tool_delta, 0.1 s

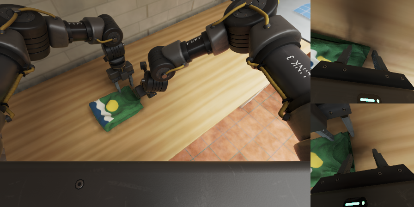R -59 581 402, -28 87 41, 82 -1 58, 60. L -150 597 437, 8 98 -18, 82 4 57, 60. Base. Head 0 60. Camera 620, 0 87 50, 100 0 0

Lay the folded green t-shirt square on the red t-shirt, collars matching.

R501500491501497500500 L500500500 B500500500 E499500
